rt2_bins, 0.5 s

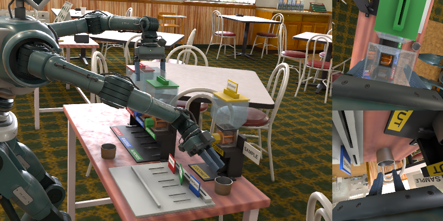R 596 -510 85, 42 -70 -58, 86 51 1, 26. L 505 -84 275, 0 -25 -97, -100 -1 0, 93. Base. Camera -74 -1553 667, 39 87 -31, 92 -38 8

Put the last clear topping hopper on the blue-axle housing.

0 131 123 117 126 128 128 73 129 128 111 126 128 126 58 128 128 128
